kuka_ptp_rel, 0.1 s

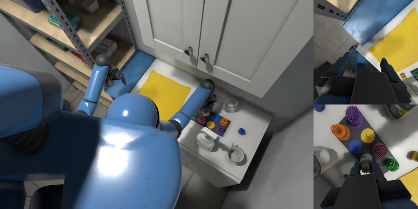R joints 42 15 75 -11 -95 114, 370 -529 70, -20 -8 -98, -40 92 1, 36. L joints -24 25 85 0 -111 24, 537 11 210, 0 0 -100, 0 -100 0, 94. Torso joints 824. Base. Camera -108 -325 1246, 42 8 -91, -5 -99 -11

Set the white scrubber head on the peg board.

R: PTP_REL {A1 0.02, A2 0.10, A3 -0.21, A4 0.01, A5 0.08, A6 -0.01}
R: GRIP(26.2)
L: PTP_REL {A1 -0.04, A2 0.08, A3 -0.16, A4 -0.02, A5 0.05, A6 0.04}
